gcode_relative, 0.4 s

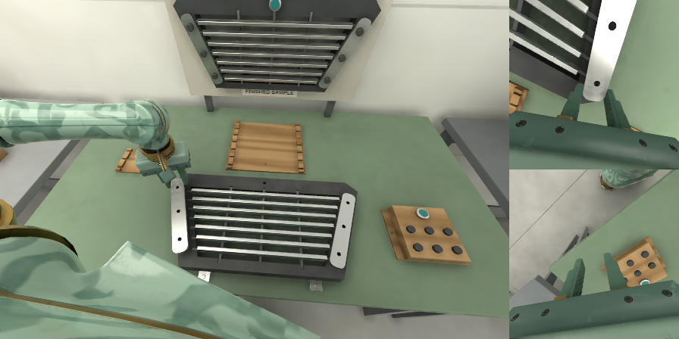R 340 -388 152, 0 0 -100, 10 100 0, 32. L 333 351 74, 1 0 -100, -61 79 0, 34. Base. Head 23 53. Camera 125 29 545, 56 24 -80, 40 -92 0

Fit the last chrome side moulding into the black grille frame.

T2 G91 G1 X2.2 Y-5.1 Z-9.1 A-0.8 B-0.3 C0.0 S0.0
